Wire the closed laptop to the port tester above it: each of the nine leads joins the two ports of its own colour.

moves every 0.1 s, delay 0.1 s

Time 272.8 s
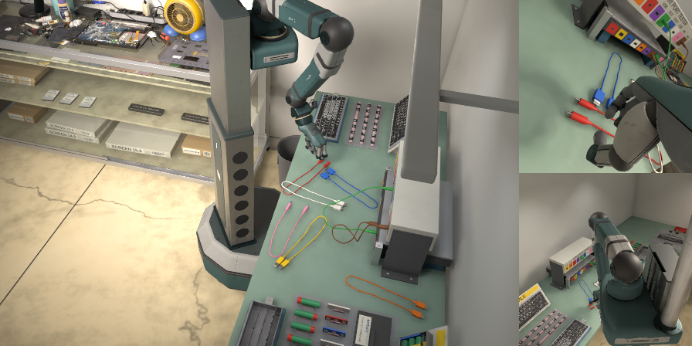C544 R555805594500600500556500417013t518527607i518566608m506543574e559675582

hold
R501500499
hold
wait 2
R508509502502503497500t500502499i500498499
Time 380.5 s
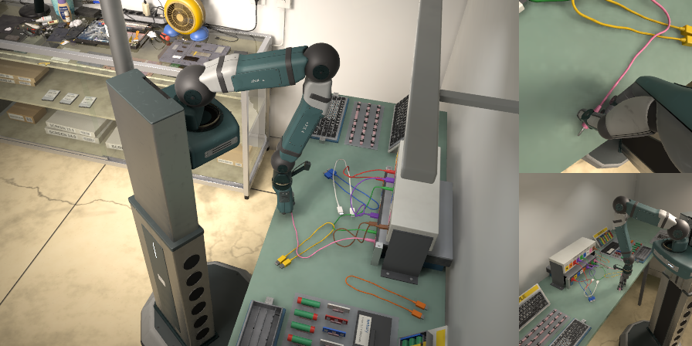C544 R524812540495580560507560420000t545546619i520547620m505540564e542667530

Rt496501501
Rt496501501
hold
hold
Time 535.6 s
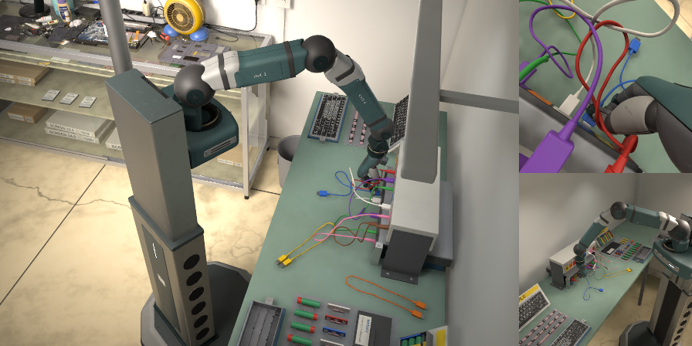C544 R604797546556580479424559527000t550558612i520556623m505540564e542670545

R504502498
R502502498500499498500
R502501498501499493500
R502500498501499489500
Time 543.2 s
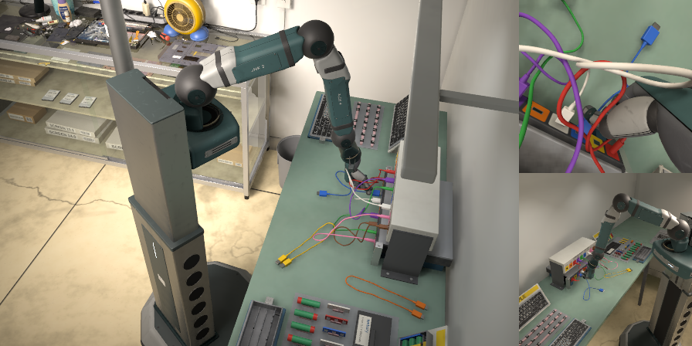C544 R598795545584551482456584532000t544552616i519557624m505540564e539659545

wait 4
R499503500
R498505500
R499506500
R500505500
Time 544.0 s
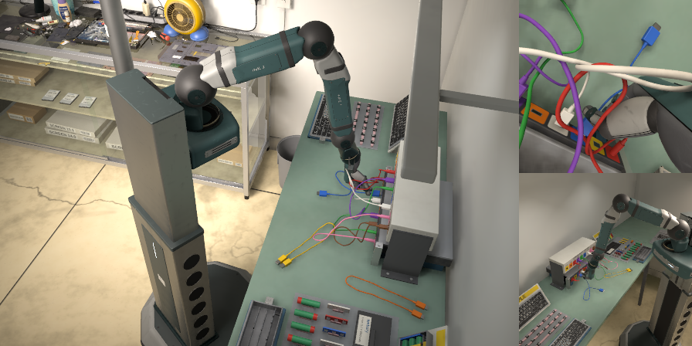C544 R597796545584551482456584532000t544552616i519557624m505540564e539661545

R501503500
R502500499500501500500
R503499498
R504499498
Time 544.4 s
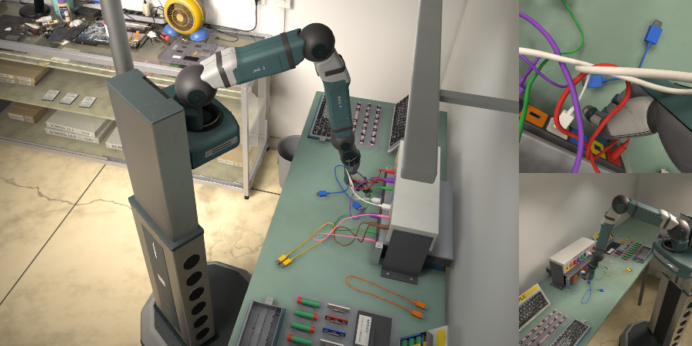C544 R598797545584551482456584533000t544552616i519557624m505540564e539662545

hold
hold
hold
R495500503
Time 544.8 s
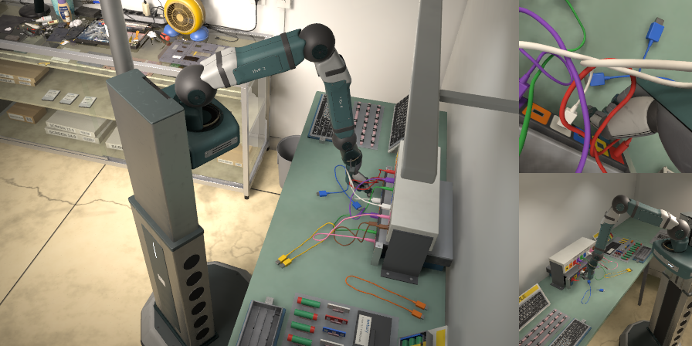C544 R599797544584551481456584533000t544552616i519557624m505540564e540662545

R490502505501500501500
R487505507503507507500
R486507509505514512500
R490509509506520515500
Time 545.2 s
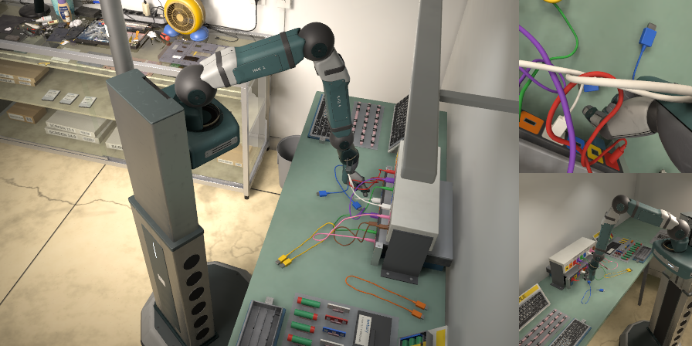C544 R594798546579557477453580538000t544552616i519557624m505540564e539661547

R493510509505523517500
R494509508503524518500
R494509507501524517500
R496508506500520514500
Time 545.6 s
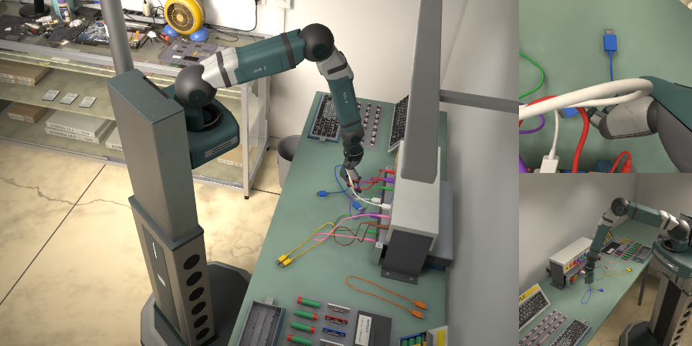C544 R589804549548576456453564561000t544552616i519557624m505540564e540666550

R497507505499516510500
R498504503499509506500
hold
R500500500500500500500
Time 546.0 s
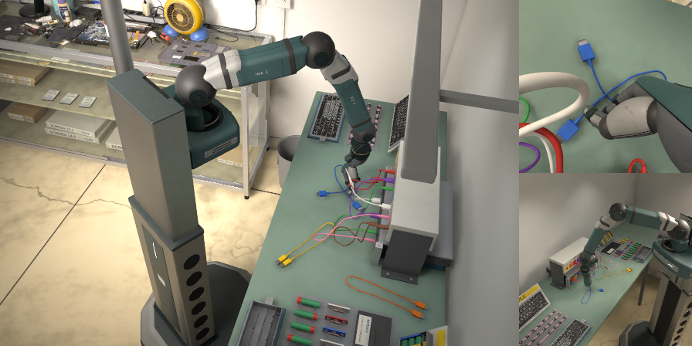C544 R588806550533580450456560567000t544552616i519557624m505540564e541671551

hold
Rt499495504i501488496
Rt508495501
hold
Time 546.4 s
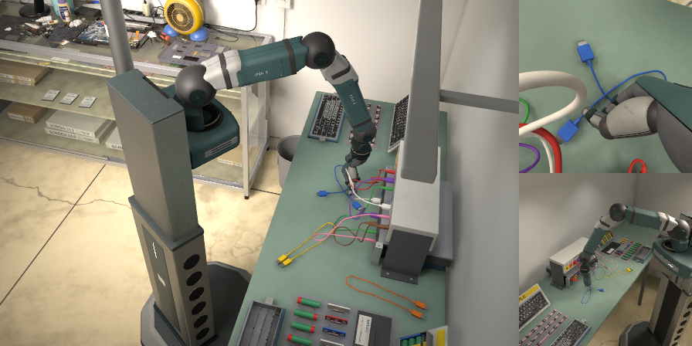C544 R588806550533580450456560567000t546548618i520548621m505540564e541671551

Rt508499498
Rt506500498
Rt506500498
hold
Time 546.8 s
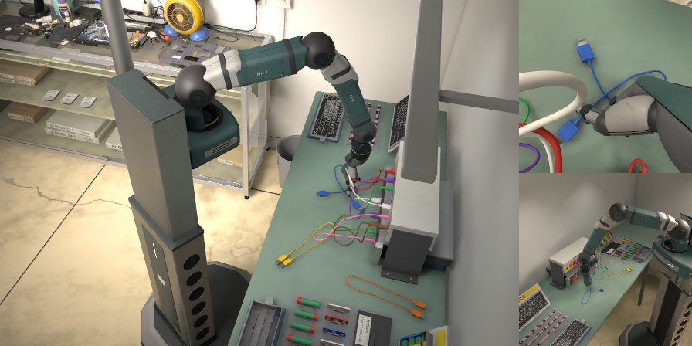C544 R588806550533580450456560567000t556548615i520545620m505540564e541671551

hold
hold
hold
R506503487500503500500
R511507477500506500500
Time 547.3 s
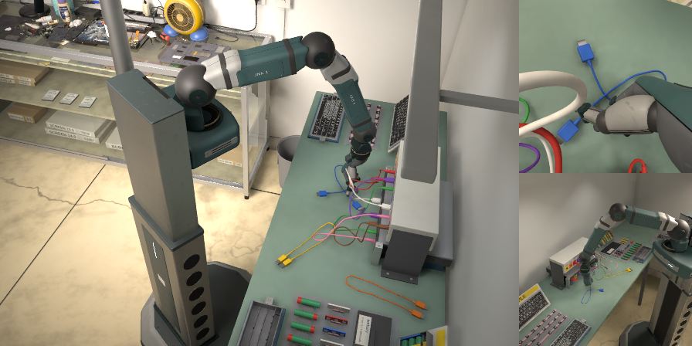C544 R589806547531580449458560568000t558548615i520545620m505540564e542672550

R509511480500505500500
R505513490
R502513497
R500510500
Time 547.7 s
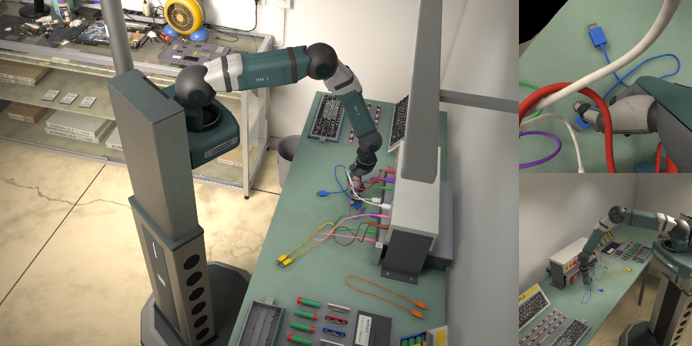C544 R591811543530580448460560569000t558548615i520545620m505540564e543678546

R500505500
hold
hold
Rt487506501
